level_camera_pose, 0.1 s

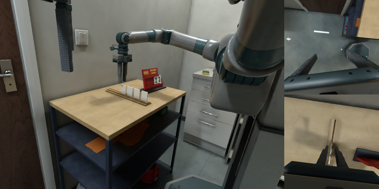R -113 261 999, 0 100 0, 61 0 79, 29. L -183 65 271, 0 100 0, 38 0 92, 128. Base. Camera 369, 2 33 94, 100 -7 0
R472565500500600500561500579029 L454516318500600500538500592128 B500500500

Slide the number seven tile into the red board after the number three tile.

R472567500
